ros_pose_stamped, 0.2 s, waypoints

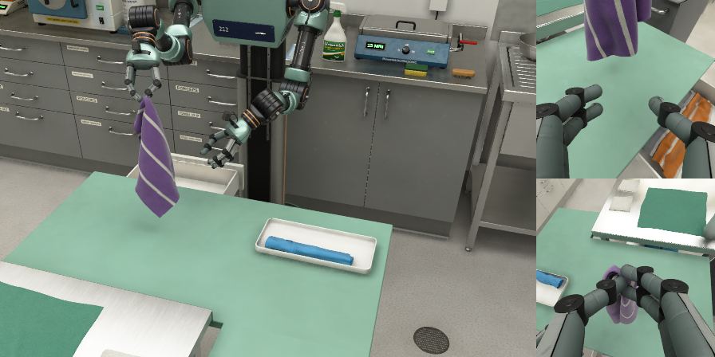R 780 -60 1240, 70 24 -67, 29 -96 -4, 0, tips 0 -7 145, 12 3 147, -12 1 145. L 656 72 1014, 58 -59 -56, -72 -70 0, 51, tips 0 35 146, 12 -34 147, -12 -34 147. Base. Camera 1994 646 1884, -80 -24 -55, -29 96 1
right_pose: {position: {x: 0.7799, y: -0.0599, z: 1.2404}, orientation: {x: -0.904, y: -0.127, z: -0.400, w: 0.078}}
right_gripper: {position: 0.0000}
right_thumb: {thumb_x: 0.0000, thumb_y: -0.0067, thumb_z: 0.1445}
right_index: {index_x: 0.0115, index_y: 0.0027, index_z: 0.1470}
right_middle: {middle_x: -0.0115, middle_y: 0.0006, middle_z: 0.1450}
left_pose: {position: {x: 0.6564, y: 0.0718, z: 1.0135}, orientation: {x: 0.814, y: -0.344, z: 0.431, w: 0.183}}
left_gripper: {position: 0.0514}
left_thumb: {thumb_x: 0.0000, thumb_y: 0.0348, thumb_z: 0.1458}
left_index: {index_x: 0.0115, index_y: -0.0338, index_z: 0.1471}
left_middle: {middle_x: -0.0115, middle_y: -0.0336, middle_z: 0.1470}
base: {forward: 0.0000, left: 0.0000, turn_left: 0.000}

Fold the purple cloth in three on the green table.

right_pose: {position: {x: 0.7746, y: -0.0584, z: 1.2362}, orientation: {x: -0.917, y: -0.128, z: -0.370, w: 0.073}}
right_thumb: {thumb_x: 0.0000, thumb_y: 0.0169, thumb_z: 0.1303}
right_index: {index_x: 0.0115, index_y: -0.0178, index_z: 0.1352}
right_middle: {middle_x: -0.0115, middle_y: -0.0153, middle_z: 0.1361}
left_pose: {position: {x: 0.6530, y: 0.0730, z: 1.0117}, orientation: {x: 0.811, y: -0.348, z: 0.434, w: 0.184}}
left_thumb: {thumb_x: 0.0000, thumb_y: 0.0349, thumb_z: 0.1458}
left_index: {index_x: 0.0115, index_y: -0.0339, index_z: 0.1470}
left_middle: {middle_x: -0.0115, middle_y: -0.0337, middle_z: 0.1470}
base: {forward: 0.0001, left: 0.0001, turn_left: 0.000}
